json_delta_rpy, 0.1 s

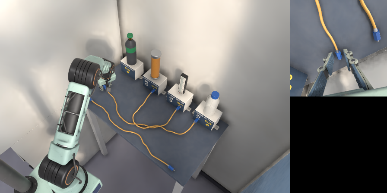R 574 241 24, 16 29 -94, -88 48 0, 32. Base. Camera -61 -420 1167, 49 30 -82, 51 -86 0

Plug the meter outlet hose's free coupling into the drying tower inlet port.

{"arm": {"position": {"x": 0.0, "y": 0.5, "z": -0.5}, "grip": 0.16}}
